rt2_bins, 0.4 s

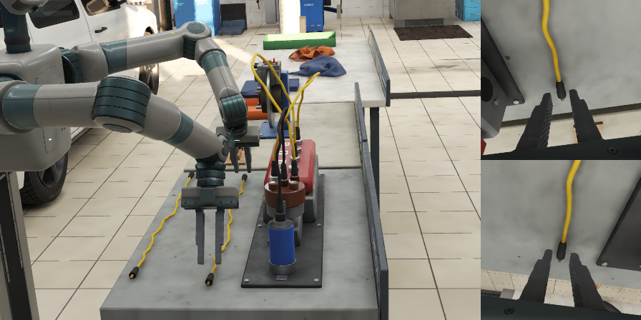R 573 -312 49, 0 -50 -87, 100 -1 0, 28. L 575 348 49, 0 50 -87, -100 0 0, 28. Base. Camera 867 -1827 766, -13 95 -30, 99 12 -6

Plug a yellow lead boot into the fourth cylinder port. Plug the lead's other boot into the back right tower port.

0 129 118 111 128 130 130 199 127 137 111 130 126 128 199 128 128 128
